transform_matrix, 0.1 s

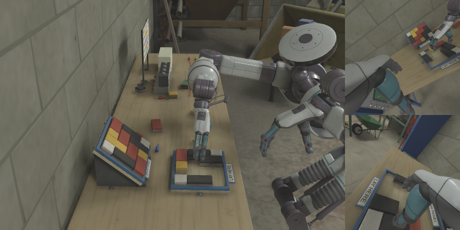R 646 286 91, 1 1 -100, 23 97 1, 96, tips 21 0 153, 30 116 155, 6 116 155. L 414 624 290, 0 0 -100, -100 0 0, 119, tips 21 14 152, 30 -130 154, 6 -130 154. Base. Camera 791 1681 914, -1 -90 -43, -100 1 0
right matrix: -0.973 0.231 0.005 0.646 0.231 0.973 0.009 0.286 -0.003 0.009 -1.000 0.091; gripper: 0.096; thumb: 0.021 0.000 0.153; index: 0.030 0.116 0.155; middle: 0.006 0.116 0.155
left matrix: 0.000 -1.000 0.001 0.414 -1.000 0.000 -0.001 0.624 0.001 -0.001 -1.000 0.290; gripper: 0.119; thumb: 0.021 0.014 0.152; index: 0.030 -0.130 0.154; middle: 0.006 -0.130 0.154
base: 0.000 0.000 0.000

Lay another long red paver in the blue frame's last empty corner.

right matrix: -0.952 0.307 0.000 0.638 0.307 0.952 -0.003 0.228 -0.001 -0.003 -1.000 0.091; gripper: 0.112; thumb: 0.021 -0.009 0.153; index: 0.030 0.123 0.155; middle: 0.006 0.125 0.155
left matrix: 0.000 -1.000 0.001 0.414 -1.000 0.000 0.000 0.624 0.000 -0.001 -1.000 0.290
